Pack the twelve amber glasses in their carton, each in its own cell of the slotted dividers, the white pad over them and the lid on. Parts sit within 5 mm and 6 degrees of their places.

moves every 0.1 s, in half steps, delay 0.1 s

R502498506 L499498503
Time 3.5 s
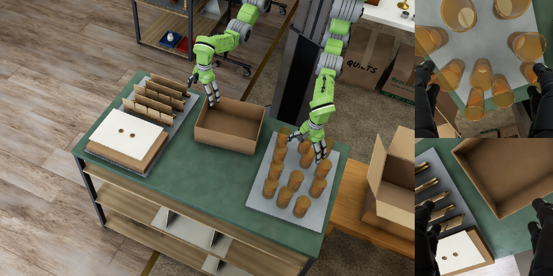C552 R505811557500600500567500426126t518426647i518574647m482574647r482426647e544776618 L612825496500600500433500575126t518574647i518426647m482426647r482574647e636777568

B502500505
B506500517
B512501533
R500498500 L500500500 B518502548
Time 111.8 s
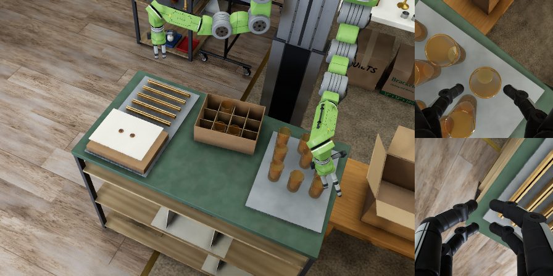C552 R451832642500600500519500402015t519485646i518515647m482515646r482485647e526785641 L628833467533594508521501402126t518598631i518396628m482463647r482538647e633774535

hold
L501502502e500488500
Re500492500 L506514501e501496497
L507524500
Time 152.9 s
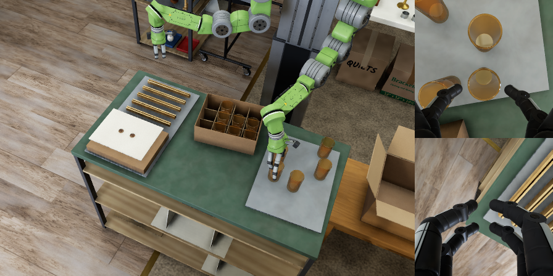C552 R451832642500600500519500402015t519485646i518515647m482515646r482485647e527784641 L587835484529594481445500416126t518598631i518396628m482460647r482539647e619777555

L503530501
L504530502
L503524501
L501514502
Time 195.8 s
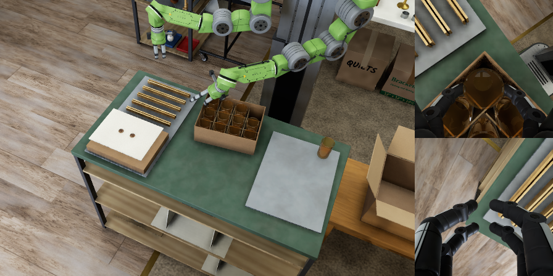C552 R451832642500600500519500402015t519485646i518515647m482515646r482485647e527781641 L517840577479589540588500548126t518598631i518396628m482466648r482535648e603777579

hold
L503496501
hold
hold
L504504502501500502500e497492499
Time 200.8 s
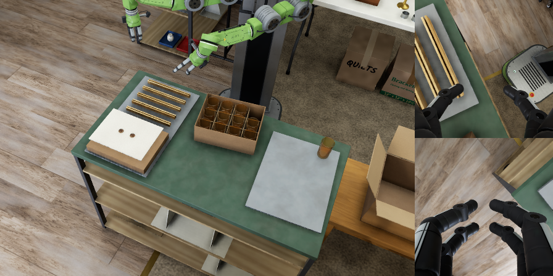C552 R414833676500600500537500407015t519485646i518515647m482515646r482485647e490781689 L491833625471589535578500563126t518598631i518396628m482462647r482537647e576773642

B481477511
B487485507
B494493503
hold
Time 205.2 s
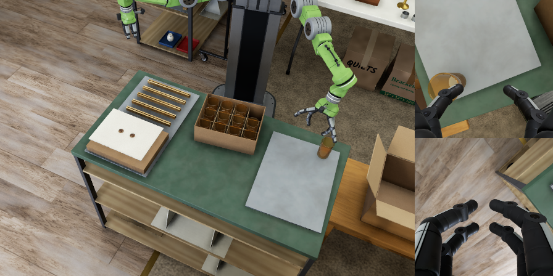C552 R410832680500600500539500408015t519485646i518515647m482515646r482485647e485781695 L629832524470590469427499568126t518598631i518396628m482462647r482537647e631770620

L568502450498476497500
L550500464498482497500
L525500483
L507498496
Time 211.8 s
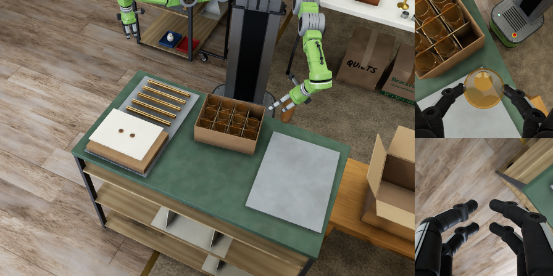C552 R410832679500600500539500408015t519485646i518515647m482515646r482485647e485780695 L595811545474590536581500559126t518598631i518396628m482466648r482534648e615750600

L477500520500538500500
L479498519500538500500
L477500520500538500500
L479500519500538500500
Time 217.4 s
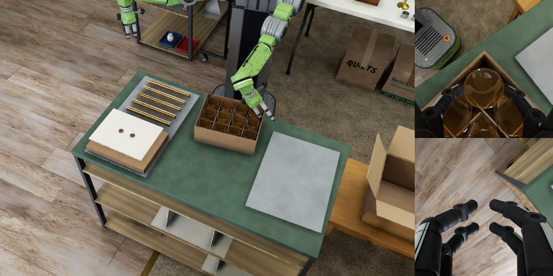C552 R410832680500600500539500408015t519485646i518515647m482515646r482485647e485778695 L569840562540589521548500412126t518598631i518396628m482466648r482534648e582769615

L505510504
L505514504
L505512504
L502506503
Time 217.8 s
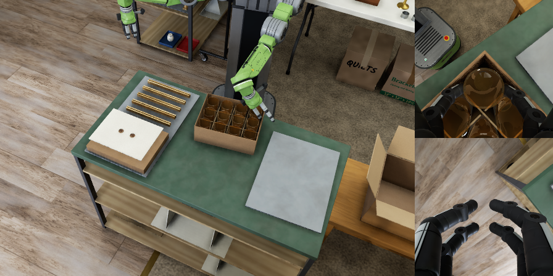C552 R410832680500600500539500408015t519485646i518515647m482515646r482485647e485778695 L570842562540589522548500412126t518598631i518396628m482466648r482534648e582770615

hold
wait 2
Lm500498500r500502500
Lm500496500r500504500
Lm500495500r500505500
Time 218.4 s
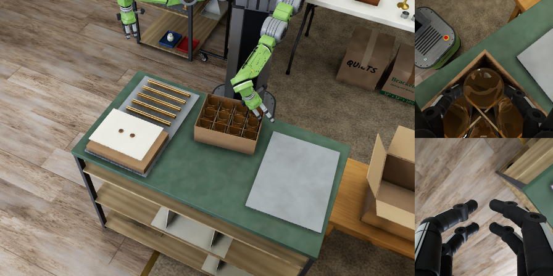C552 R410832680500600500539500408015t519485646i518515647m482515646r482485647e485778695 L570843562540589521548500412126t518598631i518396628m482466648r482534648e582770614

hold
Lr500499500
Lm500498500r500497500
Lr500496500
Lm500500501r500498500
Lm500501501
Lm500502501
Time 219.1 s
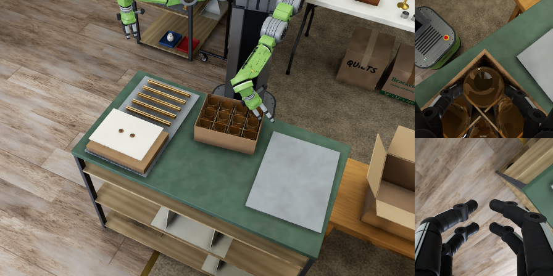C552 R410832680500600500539500408015t519485646i518515647m482515646r482485647e485778695 L569843562540589522548500412126t518598631i518396628m482463649r482535648e582770614

Lm500503500
Lm500503499
R501496502 L505496504m500503498
R490480499 L502482503m500502498
R476462497 L501464502m500500498
R459444493 L506440501498498501500m500499499r500498500
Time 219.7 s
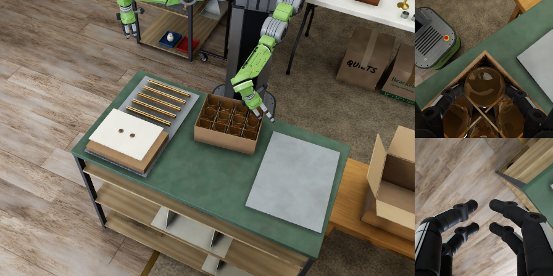C552 R408830679500600500539500408015t519485646i518515647m482515646r482485647e482775694 L569841562540589521548500412126t518598631i518396628m482466648r482536648e582769615

R449430493 L517424503498496504500m500498500
R446422491 L543428503493490507500m500497500r500501499
R447422490 L570438504488484511500r500502499
R447420490 L590444505485482513500
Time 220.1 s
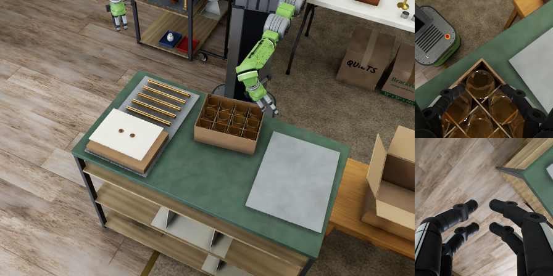C552 R396815677501600500539500408015t519485646i518515647m482515646r482485647e469764692 L575826562535592519553497415126t518598631i518396628m482464647r482535648e590768621

R446418491e466468492 L599448504485480513500m500499500r500502499e569482538
R446418491e467492493 L600450502485480513500e563472537
R441420491 L600450502483480511500
R440422490 L599454504482480509500
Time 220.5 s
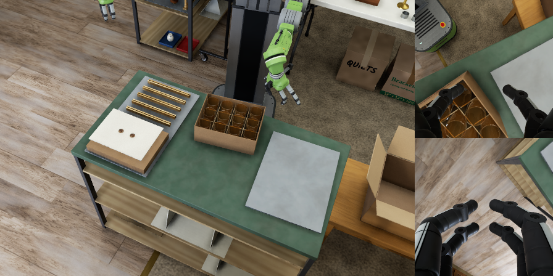C552 R386800675499600500539500408015t519485646i518515647m482515646r482485647e459757690 L592816562524597511563493423126t518598631i518396628m482463647r482537647e602766628

R443420490e449400489 L598450502480480509500e527502515
R456436491e460422491 L598452502480480509500
R469450494e468454492 L600452502480480509500
R487472499 L599454504481480508500
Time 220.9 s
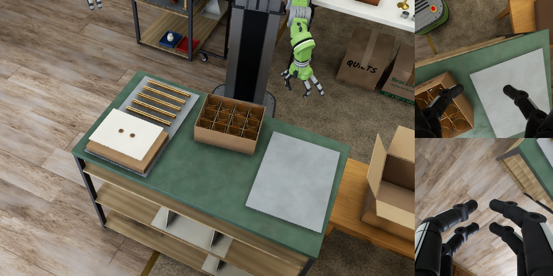C552 R373784672501600500539500408015t519485646i518515647m482515646r482485647e447738687 L613806562515599499574488434126t518598631i518396628m482463647r482537647e613767636

L596450503480480506500
L596452503479480505500
R501500502 L596452503478480503500
L594454504478480503500
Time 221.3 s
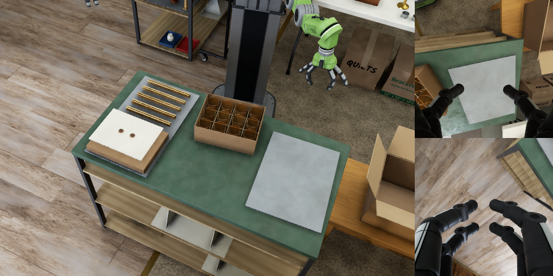C552 R371781672501600500539500408015t519485646i518515647m482515646r482485647e445736687 L637794562511598483585482451126t518598631i518396628m482463647r482537647e624768641

R503498501 L594452504477480501500
L593454502478482500500
L590456502478482500500
L579462503481484501500
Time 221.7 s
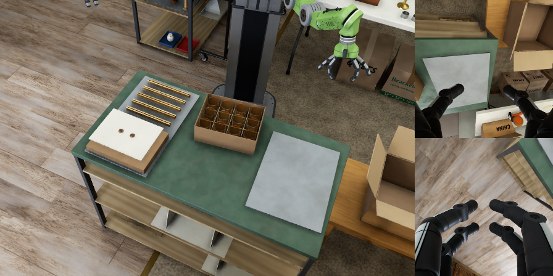C552 R371781672500600500539500408015t519485646i518515647m482515646r482485647e445736687 L654785562512595470591477465126t518598631i518396628m482463647r482537647e630768642

L560470503484488498500
L536482503492492498500
hold
Le502516492
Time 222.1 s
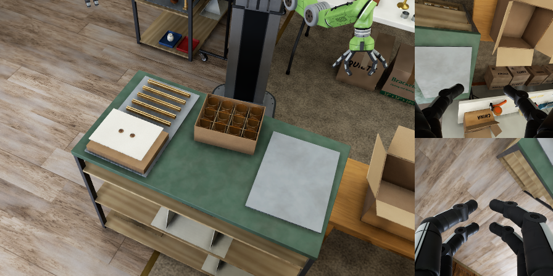C552 R371781672500600500539500408015t519485646i518515647m482515646r482485647e445736687 L667778562515591461594474477126t518598631i518396628m482463647r482537647e634767643

hold
hold
hold
hold
hold
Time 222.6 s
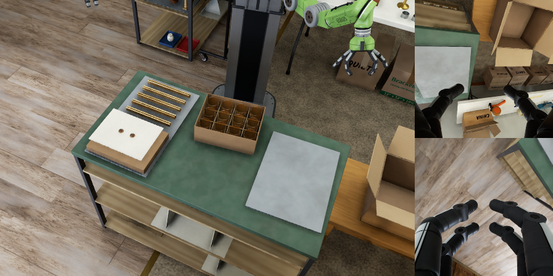C552 R371781672500600500539500408015t519485646i518515647m482515646r482485647e445736687 L667778562516591461594474477126t518598631i518396628m482463647r482537647e635768642

R505496504 L503502501
hold
L503500501
hold
hold
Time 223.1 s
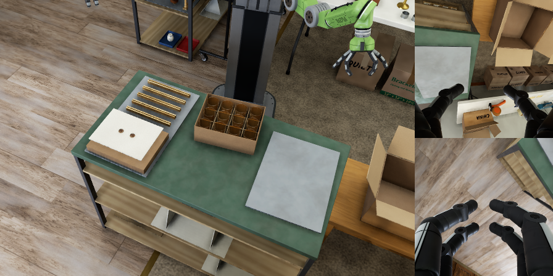C552 R371781672500600500539500408015t519485646i518515647m482515646r482485647e445736687 L667779561516591462594474477126t518598631i518396628m482463647r482537647e635769642

B501498500
B505491500
B511480500
B517469499
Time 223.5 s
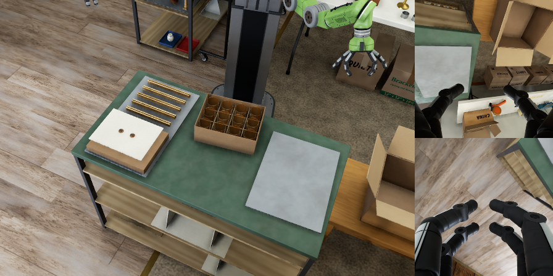C552 R370780672500600500539500408015t519485646i518515647m482515646r482485647e443736686 L666779561515591461594474477126t518598631i518396628m482463647r482537647e633768642

B522460499
B526454499
B528449499
B529447499
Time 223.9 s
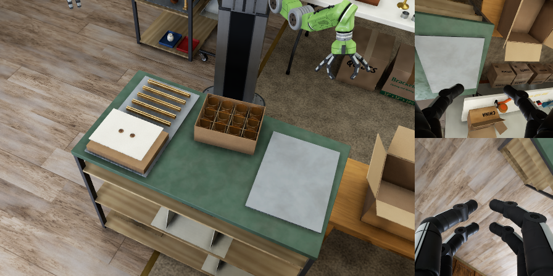C552 R345781665500600500539500408015t519485646i518515647m482515646r482485647e419736680 L640779553516591461594474477126t518598631i518396628m482463647r482537647e608768634

B529448499
B527451499
B524456500
B520464500
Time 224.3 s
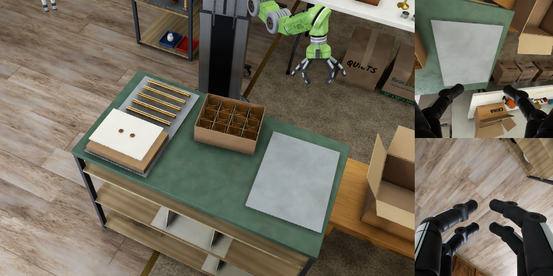C552 R323781660500600500539500408015t519485646i518515647m482515646r482485647e400736675 L618778547516591461594474476126t518598631i518396628m482463647r482537647e589769629

B515473499
B509483499
hold
hold
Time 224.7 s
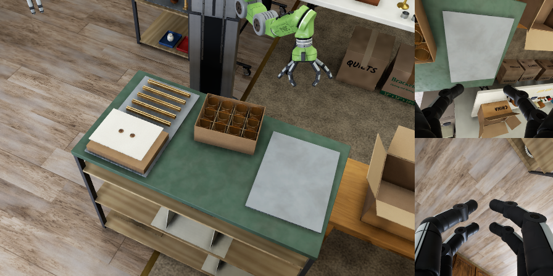C552 R311782657501600500539500408015t519485646i518515647m482515646r482485647e386736671 L606778544516591462593474476126t518598631i518396628m482463647r482537647e576769625

hold
hold
hold
hold
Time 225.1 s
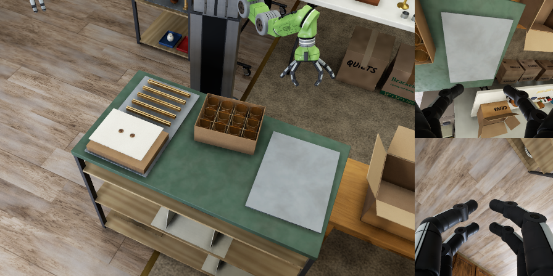C552 R314780657500600500539500408015t519485646i518515647m482515646r482485647e386736671 L609779545515591461594474476126t518598631i518396628m482463647r482537647e576769625

hold
hold
hold
hold
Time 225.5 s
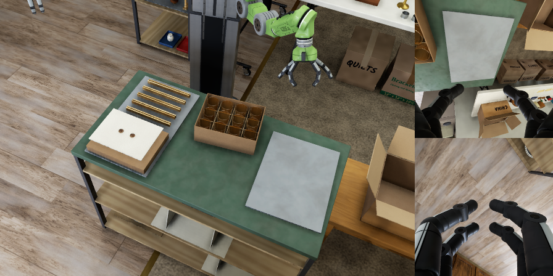C552 R312781657500600500539500408015t519485646i518515647m482515646r482485647e386736671 L607778544516591461594474476126t518598631i518396628m482463647r482537647e575768625

hold
R503506501e499506498 L500506500e499506498
R500516500e499516498 L498516501e499516498
R501526502e499526498 L501526502e499526498
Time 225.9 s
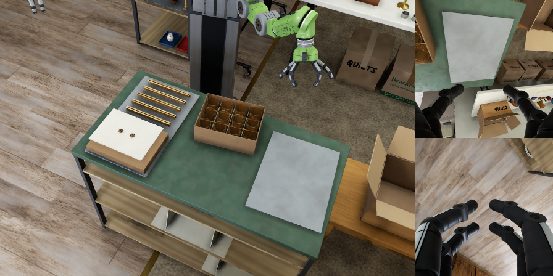C552 R312783657500600500539500408015t519485646i518515647m482515646r482485647e386738671 L608780544515591461594474476126t518598631i518396628m482463647r482537647e575770625

R501532502e500534500 L503534501e500534500
R504542502e500544500 L504544502e500542500
R506548501e500552500 L505552504e498550501
R504548502e499550498 L504550502e500550500
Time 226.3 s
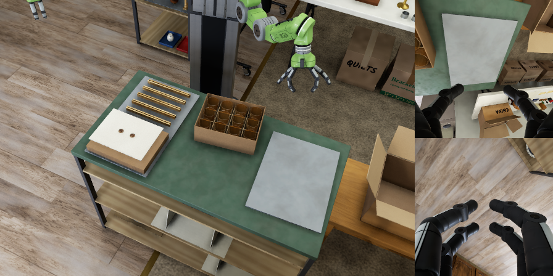C552 R312792657500600500539500408015t519485646i518515647m482515646r482485647e386747671 L608790544516591461594474476126t518598631i518396628m482463647r482537647e575779626

R504544502e499546498 L503546501e499546498
R504542502e500542500 L501542502e499544498
R503540501e499542498 L501542502e499542498
R503540501e499542498 L504542502e500542500
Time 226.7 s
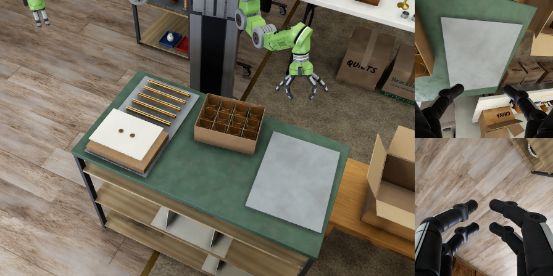C552 R312802657500600500539500408015t519485646i518515647m482515646r482485647e386757671 L607800544516591461594474476126t518598631i518396628m482463647r482537647e575789625

R504540502e499542498 L504544502e500542500
R504538502e500540500 L502540503e499540498
R502538503e499540498 L501540502e499540498
R502536503e499538498 L503538501e501538497
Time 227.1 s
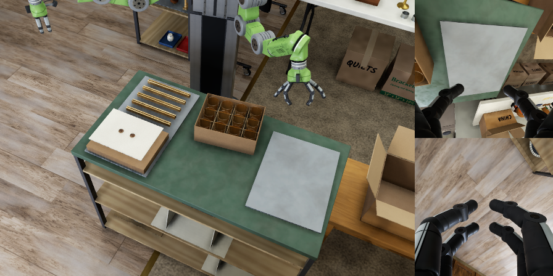C552 R312810657500600500539500408015t519485646i518515647m482515646r482485647e386764671 L607808544516591461594474476126t518598631i518396628m482463647r482537647e575796626

R503536501e499540498 L503538501e501540497
R503536501e499540498 L504538502e499540498
R504538502e499540498 L502540503e500540500
R504536502e500538500 L501538502e499538498
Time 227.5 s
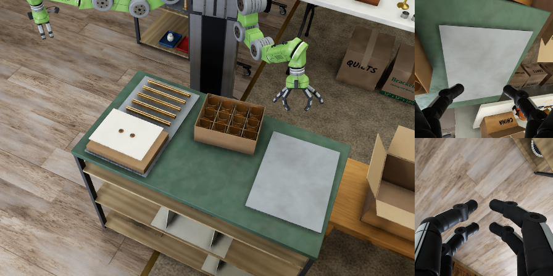C552 R312819657500600500539500408015t519485646i518515647m482515646r482485647e386773671 L608817544516591461594474476126t518598631i518396628m482463647r482537647e575805625

R504536502e499538498 L503538501e499538498
R503534501e499538498 L504538502e499538498
R503534501e499538498 L502538503e499538498
R501534502e499536498 L501536502e499538498
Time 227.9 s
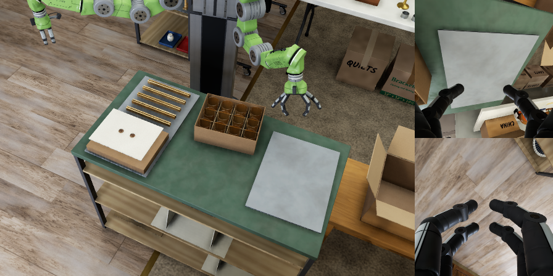C552 R312827657500600500539500408015t519485646i518515647m482515646r482485647e386781671 L608825544516591461594474476126t518598631i518396628m482463647r482537647e575814626

R502530503e499532498 L503532501e501534497
R504522502e500526500 L503524501e501528494
R503512501e499516498 L504514502e499516496
Re497506499 Le501506497
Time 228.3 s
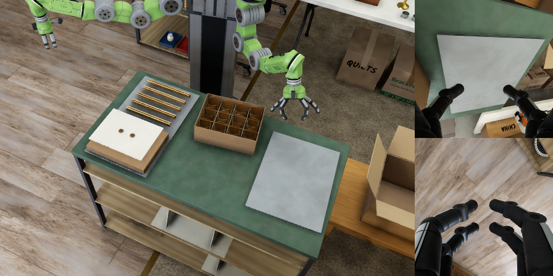C552 R312834657500600500539500408015t519485646i518515647m482515646r482485647e386789671 L608832544516591462594474476126t518598631i518396628m482463647r482537647e575822625

L501500502
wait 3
Rt500498501i500502501m500503501r500498501
Rt500485505i500515504m500515505r500485504
Rt500466506i500536505m500536506r500464505
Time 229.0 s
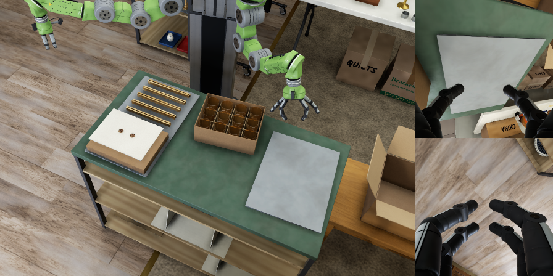C552 R312834657500600500539500408015t519484647i518516647m482516646r482485647e386789671 L607832544516591461594474476126t518598631i518396628m482463647r482537647e575822625

Rt500455501i500550500m500549500r500450500
Rt500459496i500544496m500544496r500455496
Rt500472494m500528494
Rt500485496i500512496
